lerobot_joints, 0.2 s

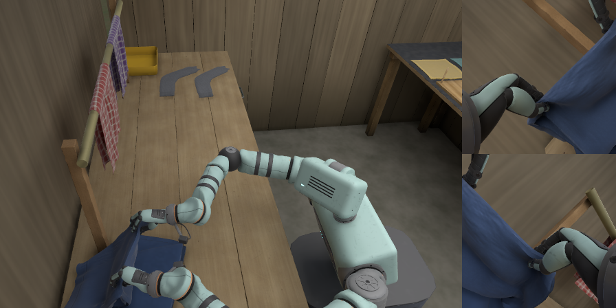R joints 107 46 -70 89 41 -87 108, 759 -74 970, 67 -6 -74, 74 -7 67, 4, tips 12 26 105, 19 42 105, 3 44 106. L joints 109 57 -78 83 37 -40 85, 794 101 969, 64 -20 -75, -72 21 -67, 1, tips 14 -30 105, 18 -45 106, 3 -43 107. Torso joints 90. Base. Camera 589 648 1893, -12 -74 -66, -99 13 4
{"right_j1.pos": 106.7, "right_j2.pos": 45.8, "right_j3.pos": -69.8, "right_j4.pos": 89.3, "right_j5.pos": 41.5, "right_j6.pos": -87.1, "right_j7.pos": 108.3, "right_grip.pos": 5, "right_thumb_x.pos": 12.3, "right_thumb_y.pos": 26.3, "right_thumb_z.pos": 104.5, "right_index_x.pos": 18.6, "right_index_y.pos": 42.0, "right_index_z.pos": 105.5, "right_middle_x.pos": 3.4, "right_middle_y.pos": 43.5, "right_middle_z.pos": 106.0, "left_j1.pos": 108.7, "left_j2.pos": 56.5, "left_j3.pos": -77.7, "left_j4.pos": 82.5, "left_j5.pos": 37.4, "left_j6.pos": -39.7, "left_j7.pos": 85.3, "left_grip.pos": 1, "left_thumb_x.pos": 13.8, "left_thumb_y.pos": -30.1, "left_thumb_z.pos": 104.6, "left_index_x.pos": 17.8, "left_index_y.pos": -44.6, "left_index_z.pos": 106.2, "left_middle_x.pos": 3.0, "left_middle_y.pos": -43.1, "left_middle_z.pos": 106.5, "t1.pos": 90.1, "forward.pos": 0.0, "left.pos": 0.0, "turn_left.pos": 0.0}

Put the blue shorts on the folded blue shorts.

{"right_j1.pos": 106.5, "right_j2.pos": 46.2, "right_j3.pos": -70.5, "right_j4.pos": 92.0, "right_j5.pos": 42.8, "right_j6.pos": -90.3, "right_j7.pos": 110.8, "right_grip.pos": 0, "right_thumb_x.pos": 17.7, "right_thumb_y.pos": 65.3, "right_thumb_z.pos": 83.2, "right_index_x.pos": 13.2, "right_index_y.pos": 14.2, "right_index_z.pos": 88.5, "right_middle_x.pos": 4.5, "right_middle_y.pos": 28.8, "right_middle_z.pos": 97.0, "left_j1.pos": 107.1, "left_j2.pos": 58.0, "left_j3.pos": -76.7, "left_j4.pos": 86.2, "left_j5.pos": 35.8, "left_j6.pos": -41.8, "left_j7.pos": 87.5, "left_grip.pos": 0, "left_thumb_x.pos": 18.3, "left_thumb_y.pos": -68.1, "left_thumb_z.pos": 82.6, "left_index_x.pos": 14.8, "left_index_y.pos": -16.8, "left_index_z.pos": 90.6, "left_middle_x.pos": 4.4, "left_middle_y.pos": -28.0, "left_middle_z.pos": 97.8, "t1.pos": 90.4, "forward.pos": 0.0, "left.pos": 0.0, "turn_left.pos": 0.0}
